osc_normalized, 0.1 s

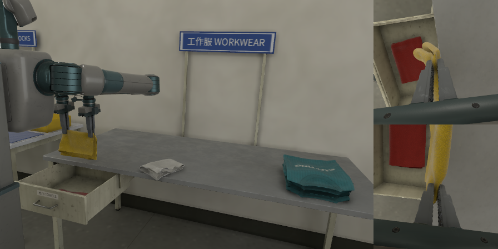R 449 -55 985, 6 0 -100, 100 0 6, 9. L 450 116 986, 7 0 -100, 100 -1 7, 9. Base. Camera -725 -930 1375, 94 26 -22, 28 -96 5

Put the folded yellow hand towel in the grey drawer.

[-0.038, -0.005, -0.059, -0.006, -0.026, -0.005, 0.93, -0.036, -0.005, -0.061, 0.000, -0.018, 0.002, 0.92, 0.000, 0.000, 0.000]
